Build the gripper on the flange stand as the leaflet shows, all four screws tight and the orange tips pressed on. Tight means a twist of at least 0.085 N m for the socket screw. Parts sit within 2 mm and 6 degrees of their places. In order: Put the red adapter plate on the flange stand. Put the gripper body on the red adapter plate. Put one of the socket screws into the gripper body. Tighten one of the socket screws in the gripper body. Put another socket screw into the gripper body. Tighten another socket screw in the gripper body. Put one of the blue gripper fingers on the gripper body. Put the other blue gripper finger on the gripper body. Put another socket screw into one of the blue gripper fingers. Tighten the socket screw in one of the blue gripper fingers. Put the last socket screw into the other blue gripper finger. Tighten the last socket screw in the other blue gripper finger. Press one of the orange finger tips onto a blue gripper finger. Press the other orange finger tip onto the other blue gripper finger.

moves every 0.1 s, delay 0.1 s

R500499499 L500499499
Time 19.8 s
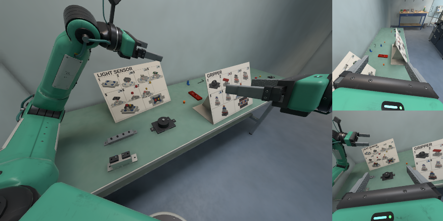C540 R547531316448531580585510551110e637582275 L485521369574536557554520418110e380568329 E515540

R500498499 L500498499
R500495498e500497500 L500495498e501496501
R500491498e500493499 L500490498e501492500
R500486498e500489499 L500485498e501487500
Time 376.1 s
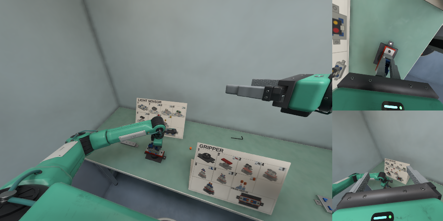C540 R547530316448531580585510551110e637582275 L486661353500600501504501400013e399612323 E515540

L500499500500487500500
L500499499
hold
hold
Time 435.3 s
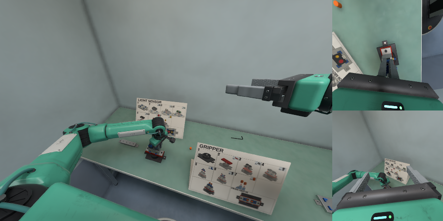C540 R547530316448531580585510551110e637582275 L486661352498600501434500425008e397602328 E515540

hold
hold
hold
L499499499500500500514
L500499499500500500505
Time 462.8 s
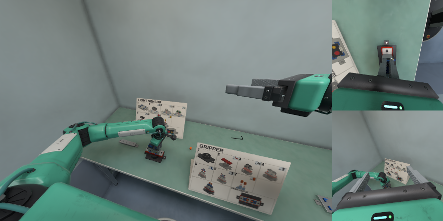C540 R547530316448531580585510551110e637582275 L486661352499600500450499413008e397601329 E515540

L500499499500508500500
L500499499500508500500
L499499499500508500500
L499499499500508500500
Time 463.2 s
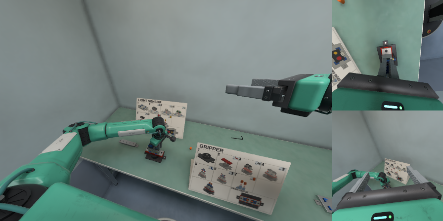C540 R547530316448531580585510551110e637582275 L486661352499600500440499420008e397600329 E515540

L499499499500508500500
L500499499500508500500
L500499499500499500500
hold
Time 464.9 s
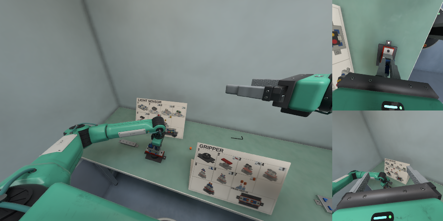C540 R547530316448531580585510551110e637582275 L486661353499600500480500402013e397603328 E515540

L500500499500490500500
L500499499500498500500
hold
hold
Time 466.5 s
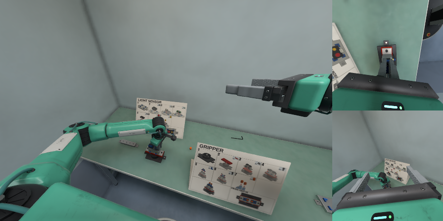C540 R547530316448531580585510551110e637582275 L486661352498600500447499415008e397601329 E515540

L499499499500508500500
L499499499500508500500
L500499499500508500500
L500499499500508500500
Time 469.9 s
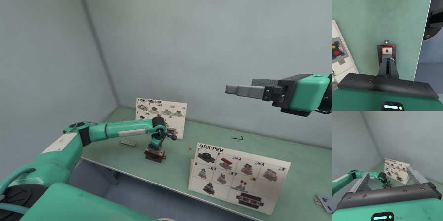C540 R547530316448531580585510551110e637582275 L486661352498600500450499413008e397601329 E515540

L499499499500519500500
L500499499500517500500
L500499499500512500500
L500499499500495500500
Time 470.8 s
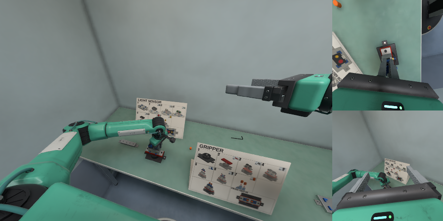C540 R547530316448531580585510551110e637582275 L486661351498600500436499424008e397599329 E515540

L499499499500500500505
hold
hold
L500499499501492500500
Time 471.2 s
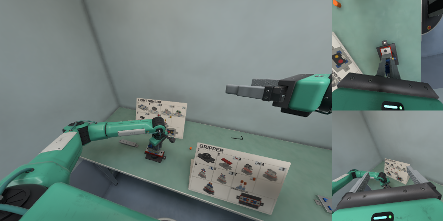C540 R547530316448531580585510551110e637581275 L486661352498600500436499424013e397599329 E515540

L501499500501475500500
L501500501501461500500
L501500502501455500500
L500499501501463500500
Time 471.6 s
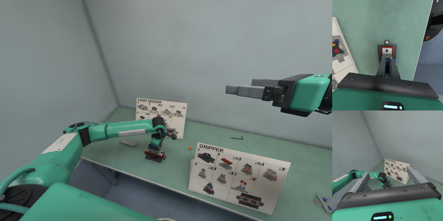C540 R547530316448531580585510551110e637582275 L486661352498600500463500407013e397602328 E515540

L500499500501480500500
hold
hold
hold
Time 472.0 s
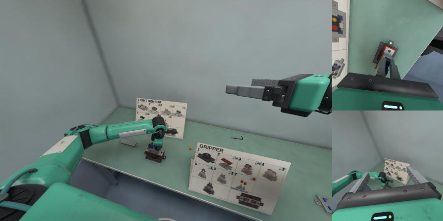C540 R547530316448531580585510551110e637582275 L486661353498600501496500400013e398604327 E515540

L500499499500510500487
L500499498499519500500
L499499498499524500500
L499499497500524500500
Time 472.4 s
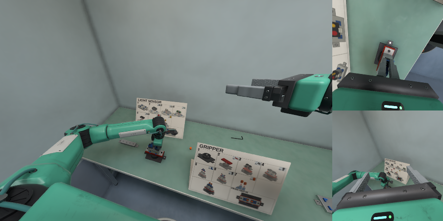C540 R547530316448531580585510551110e637582275 L486661352498600500483500402009e398603328 E515540

L499499498500524500500
L499499498499524500500
L499499498499524500500
L499499498500523500500
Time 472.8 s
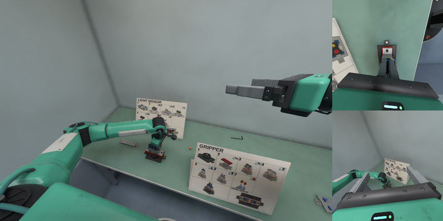C540 R547530316448531580585510551110e637582275 L486661352498600500450499413008e397601329 E515540

L499499499500518500500
L500499499500500500500
hold
hold
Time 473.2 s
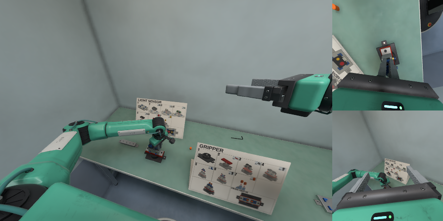C540 R547530316448531580585510551110e637582275 L486661352498600501433499425008e397599330 E515540

hold
hold
L499499499500500500514
L499499499500500500505
hold
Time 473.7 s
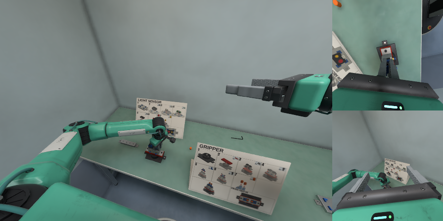C540 R547530316448531580585510551110e637582275 L486661351498600501436499423009e397599329 E515540

L500499499501488500500
L501499501501471500500
L502499502501459500500
L501499502501455500500
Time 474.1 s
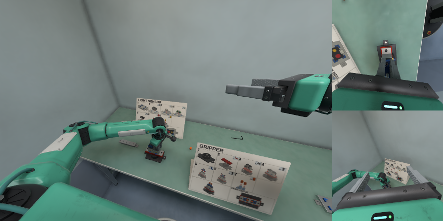C540 R547530316448531580585510551110e637582275 L486661352498600501452499413013e397601329 E515540

L500500501501466500500
L500499500501484500500
hold
hold
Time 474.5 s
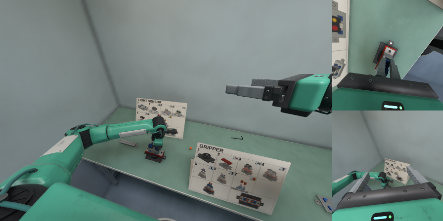C540 R547530316448531580585510551110e637582275 L486661353497600500496500400013e398604327 E515540

L500500499500502500487
L500500498500510500500
L499499498500519500500
L499499498499524500500
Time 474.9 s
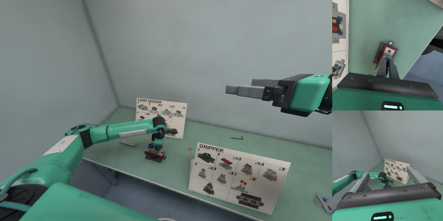C540 R547530316448531580585510551110e637582275 L486661353497600501491500400009e398604328 E515540

L499499498499523500500
L499499498500517500500
L499499499500512500500
L500499499500509500500
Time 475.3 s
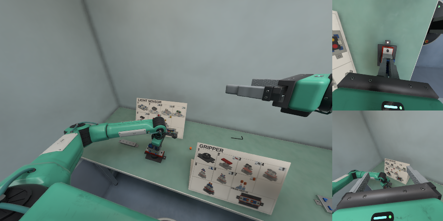C540 R547530316448531580585510551110e637582275 L486661352497600501462500408009e398601329 E515540

L500499499500508500500
L500499499500508500500
L499499499500509500500
L499499499500514500500
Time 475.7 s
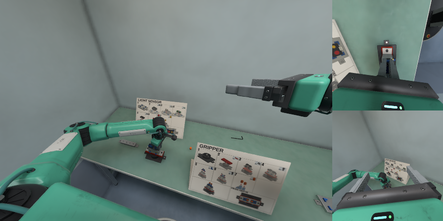C540 R547530316448531580585510551110e637582275 L486661352497600501450499413008e398601329 E515540

L499499499499520500500
L499499498499523500500
L500499499500499500500
hold
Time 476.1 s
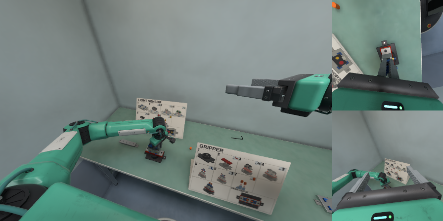C540 R547530316448531580585510551110e637582275 L486661352497600500430498429008e397599330 E515540

hold
hold
hold
L499499499500500500514
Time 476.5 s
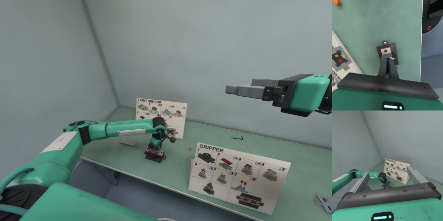C540 R547530316448531580585510551110e637582275 L486661352497600500437499423008e397599330 E515540

L499499499500500500510
hold
hold
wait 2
L500494498500500500518
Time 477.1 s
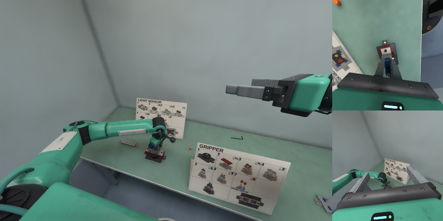C540 R547530316448531580585510551110e637582275 L486661352497600500437498423018e397599330 E515540

L500487498
L500478499
L502473500500499499500
L513476502500493495500
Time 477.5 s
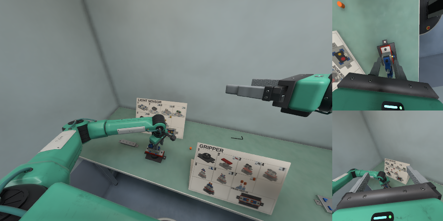C540 R547530316448531580585510551110e637582275 L486655351497600500437499422036e397597330 E515540

L525485503500487491500
L535498505499481487500
L540509506499477484500
L541515507499476483500
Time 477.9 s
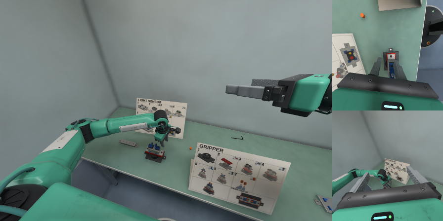C540 R547530316448531580585510551110e637582275 L497651354512599500455506411036e400598331 E515540

L540517507499475483500
L539519507499475482500
L539519507500475482500
L538520508500475482500
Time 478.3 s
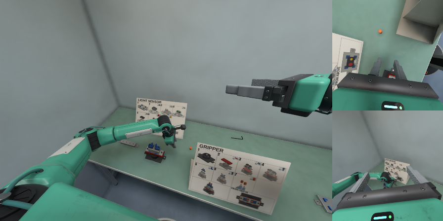C540 R547530316448531580585510551110e637581275 L514659357535594507491511401036e405609328 E515540

L537521509500475482500
L535523509500475482500
L533524509500476483500
L527523508500478485500
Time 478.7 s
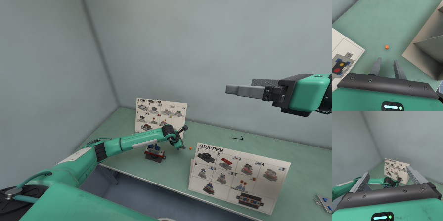C540 R547530316448531580585510551110e637581275 L529668361552583522529507405036e412622320 E515540

L520522507500482487500
L514521505500489491500
L509519504501495496500
L504511502501498499500
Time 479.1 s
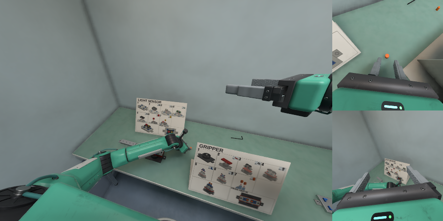C539 R547530316448531580585510551110e637582275 L537677365558574533549500413036e419633311 E515540

L501504500
hold
L499499499
L500500499
L505506502
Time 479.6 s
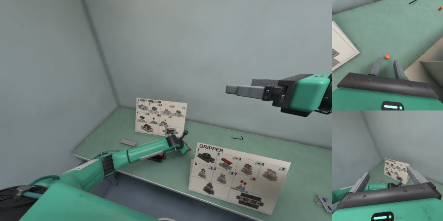C540 R547530316448531580585510551110e637582275 L538679365558574534550500413036e421635310 E515540

L510512506
L513517508
L513518507
L510514504
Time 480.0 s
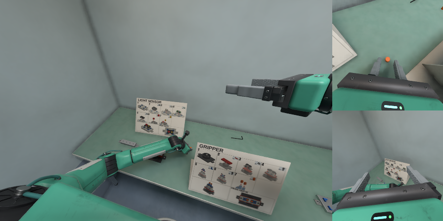C540 R547530316448531580585510551110e637582275 L542684368558574534550500413036e426635311 E515540

L505508503
L501503501
L500501500
hold
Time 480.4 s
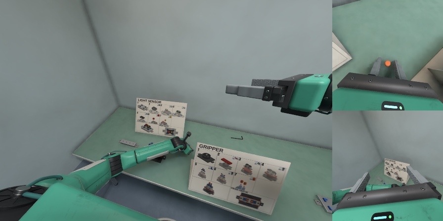C540 R547530316448531580585510551110e637581275 L545689369558574534550500413036e430636310 E515540

hold
L499498499500500500464
hold
hold
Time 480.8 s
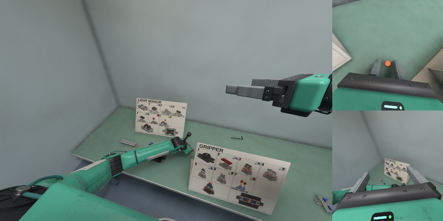C540 R547530316448531580585510551110e637582275 L545689369558574534550500413024e430636310 E515540

hold
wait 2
L499494499
L499487499
L499477500
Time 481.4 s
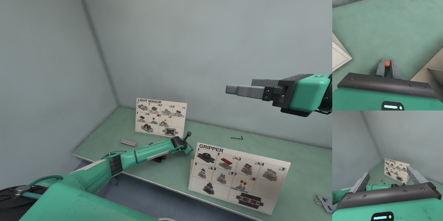C540 R547530316448531580585510551110e637582275 L545687369558574534550500413015e430636310 E515540

L497470500
L490462498500502500500
L480457495500504500500
L465457493500505500500
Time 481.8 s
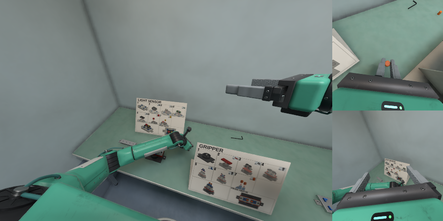C540 R547530316448531580585511551110e637582275 L542674369558574533549501413015e426633313 E515540

L452461492499506499500
L444466490499507499500
L441470489499507500500
L441473489500507500500e441469495
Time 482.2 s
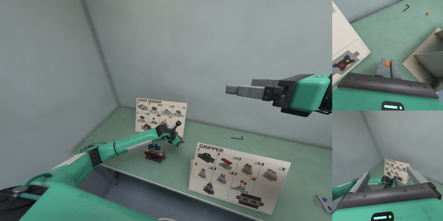C540 R547530316448531580585510551110e637582275 L523658365561574528541500409015e407626315 E515540

L441475490500507500500
L440477489499507500500
L440478489499507500500
L443480490500507500500
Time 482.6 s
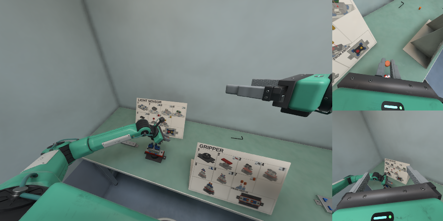C540 R547530316448531580585510551110e637582275 L498648361563574522532500405015e382612310 E515540

L449484490500506500500
L457492492499504500500
L466500494
L480506496500501499500
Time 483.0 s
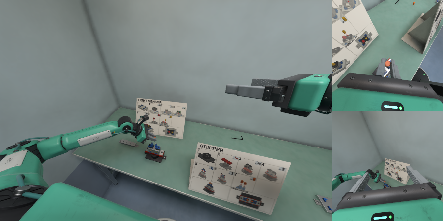C539 R547530316448531580585510551110e637582275 L479643357565574517525500403015e364598302 E515540

L493510498
L500507499
L501503499500500501500
hold
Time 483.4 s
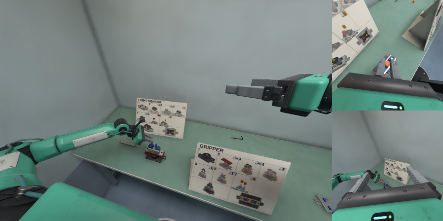C540 R547530316448531580585510551110e637582275 L475646357565574516525500403015e361596298 E515540

hold
hold
L501500498501501500500
L501501498
L501503498
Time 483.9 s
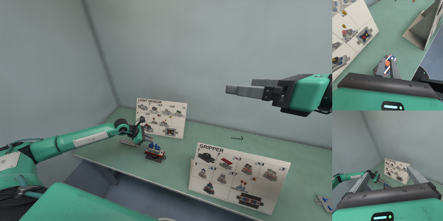C539 R547530316448531580585510551110e637582275 L475647357565574516524500403015e361596299 E515540

L501504498
L500505498
L500505499
L500504499
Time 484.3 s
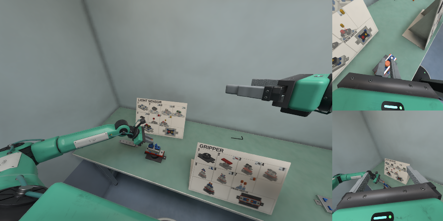C540 R547530316448531580585510551110e637582275 L475649356565574516524500403015e361597298 E515540

L501504499
L500505499
L500505499
L500506499
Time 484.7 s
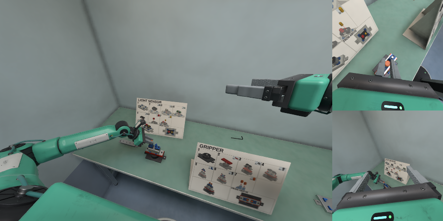C539 R547530316448531580585510551110e637582275 L475650357565574516524501403015e362598298 E515540

L500507499
L500508499
L500508499
L500506499
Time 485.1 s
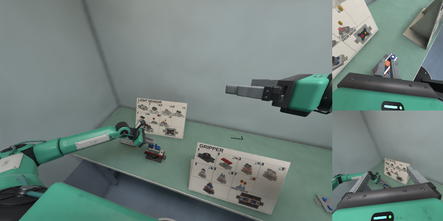C539 R547530316448531580585510551110e637582276 L476652357566574517524501403015e362598298 E515540

hold
hold
L500503499
L500501499
L500499499
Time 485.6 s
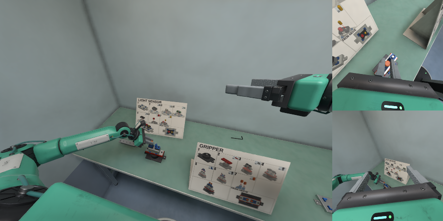C539 R547531316448531580585510551110e637582276 L475652357566574517524501403015e362598298 E515540

L500498499
L500497499
hold
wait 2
L500499498500500500500
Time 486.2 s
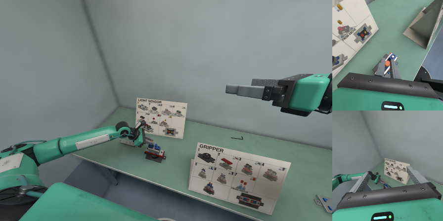C540 R547530316448531580585510551110e637582275 L476652357565574516524500403015e362598298 E515540

hold
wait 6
L500499499500500500515
L500499499500500500513
hold
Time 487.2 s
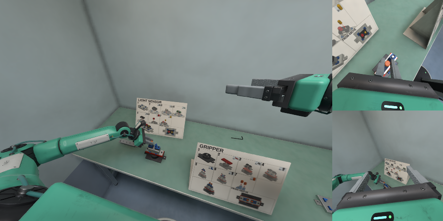C540 R547530316448531580585510551110e637582275 L475652357565574516524500403027e362598298 E515540

hold
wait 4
L501499498
L502499498501500499500
hold
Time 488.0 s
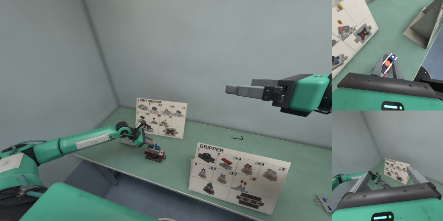C540 R547530316448531580585510551110e637582275 L476652357565574516524500403028e362598298 E515540

hold
L499498499
L498493498
L496486497
L493478497
